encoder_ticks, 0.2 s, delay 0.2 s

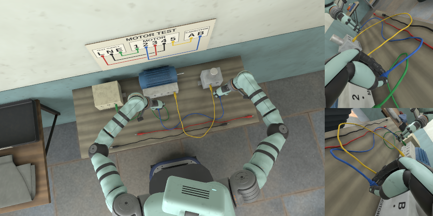R joints 49 60 -45 73 136 -88 -54, 500 -304 67, 0 0 -100, -1 100 0, 6, tips 12 29 104, 18 48 105, 4 47 105. L joints 61 35 -56 80 109 -73 -24, 499 35 67, 0 0 -100, 0 100 0, 6, tips 13 -31 104, 17 -50 106, 4 -49 105. Torso joints 278. Base. Camera 196 33 1485, 21 -1 -98, -20 -98 -3
2600,2732,1535,2883,3592,1041,1432,6,12,29,104,18,48,105,4,47,105,2742,2442,1409,2964,3293,1220,1771,6,13,-31,104,17,-50,106,4,-49,105,278,0,0,2048

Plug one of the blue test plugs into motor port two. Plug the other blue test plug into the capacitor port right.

2626,2703,1535,2824,3588,1022,1404,0,13,46,97,17,37,100,4,41,102,2763,2414,1417,2883,3331,1191,1722,0,14,-48,97,16,-37,101,4,-43,102,278,0,0,2048
